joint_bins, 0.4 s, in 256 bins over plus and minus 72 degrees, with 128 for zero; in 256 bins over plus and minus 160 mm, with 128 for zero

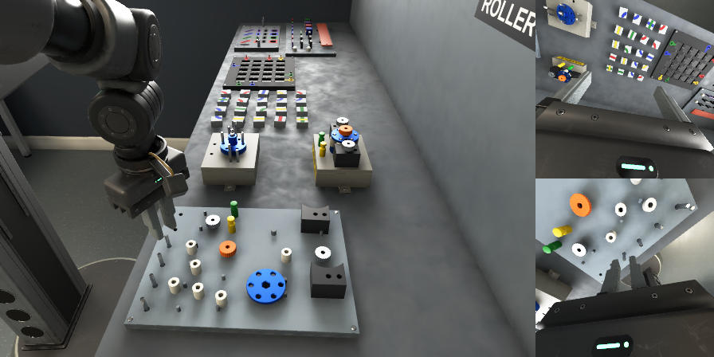R joints 104 36 -122 127 -64 -5 33, 411 -252 50, 0 0 -100, -58 -82 0, 17. L joints 132 15 -131 76 -74 46 143, 590 229 332, 0 0 -100, 0 100 0, 110. Torso joints 758. Base. Camera 573 -645 449, 2 79 -62, 100 -3 -2

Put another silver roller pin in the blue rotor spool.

125 127 127 126 129 125 126 40 128 128 128 128 128 128 128 255 128 128 128 128
